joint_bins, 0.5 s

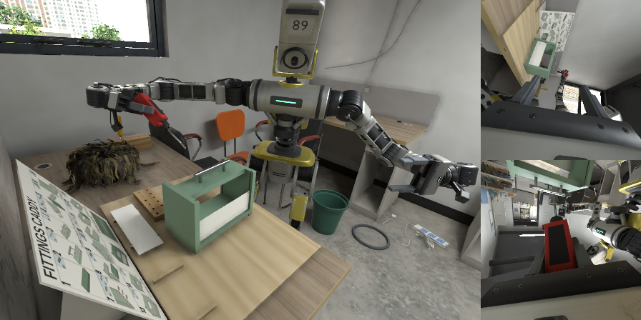R joints 76 78 -72 71 -10 101 71, 400 -360 335, -6 99 -11, -93 -10 -36, 42. L joints -30 42 48 104 141 -87 17, 301 369 230, 43 -90 -1, 4 1 100, 78. Torso joints 356. Base. Camera 1011 117 533, -86 -27 -43, -32 94 6

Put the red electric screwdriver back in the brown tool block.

121 164 123 151 138 103 180 74 128 128 128 128 128 128 128 180 128 128 128 128
